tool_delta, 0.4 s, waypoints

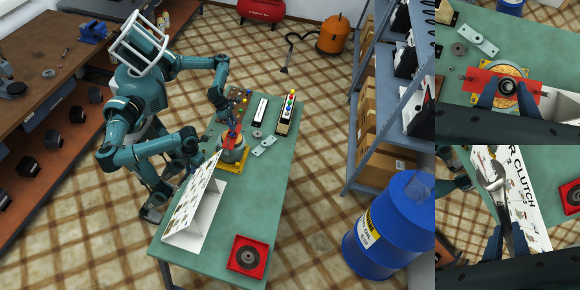R -69 1049 762, 0 100 0, 86 -1 -50, 17. L 129 1132 1114, 48 86 -15, -31 0 -95, 34. Base. Camera 2150, 3 76 65, 100 -4 0

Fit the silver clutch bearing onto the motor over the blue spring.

R500501500500500500483 L493500513500498500466 B500500500
